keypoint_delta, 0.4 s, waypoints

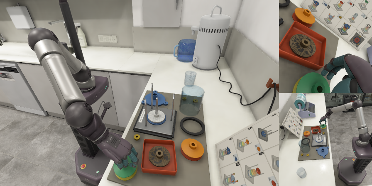R -78 490 279, 2 100 -1, 93 -2 -36, 49, tips 15 14 125, 24 78 125, 6 78 125, -10 40 66, -22 39 60. Base. Camera 567, -3 57 82, 100 5 0

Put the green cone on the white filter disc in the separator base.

R499517500512499496488499506t500506500i500492500m500492500r500500500l500500500 B500500500
